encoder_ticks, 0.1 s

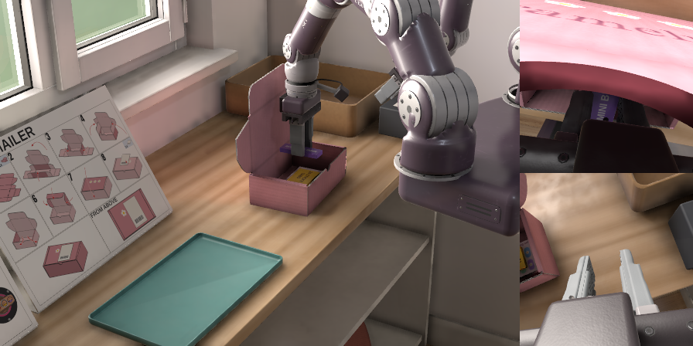R joints 9 3 46 123 -11 -34 2, 432 -223 171, 67 0 -74, 1 -100 1, 30. L joints -22 40 26 74 -1 40 37, 487 17 105, -1 1 -100, 25 -97 -2, 29. Torso joints 700. Base. Camera -609 1347 877, 61 -66 -44, -74 -67 -2
2147,2079,2569,3448,1925,1664,2067,30,1796,2506,2345,2889,2041,2508,2467,29,700,0,0,2048

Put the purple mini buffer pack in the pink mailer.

2147,2079,2569,3448,1923,1663,2069,30,1782,2590,2337,2825,2049,2493,2482,25,700,0,0,2048
